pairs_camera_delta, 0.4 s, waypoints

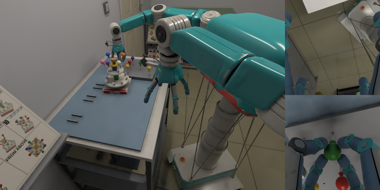R -162 -243 1117, 4 76 64, 95 -23 21, 24, tips 0 -18 123, 19 0 123, 0 19 123, -19 0 123. L 83 3 533, 4 76 64, -24 -62 75, 126, tips 0 73 123, 73 0 123, 0 -73 123, -73 0 123. Base. Camera 1473, -4 -76 -64

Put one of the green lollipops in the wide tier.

R: position x=+0 y=-3 z=-3 grip=-1 thumb thumb_x=+0 thumb_y=+1 thumb_z=-1 index index_x=-1 index_y=+0 index_z=-1 middle middle_x=+0 middle_y=-1 middle_z=+0 ring ring_x=+1 ring_y=+0 ring_z=+0 | L: position x=+0 y=+0 z=+0 thumb thumb_x=+0 thumb_y=+0 thumb_z=+0 | base forward=+0 left=+0 turn_left=+0.0
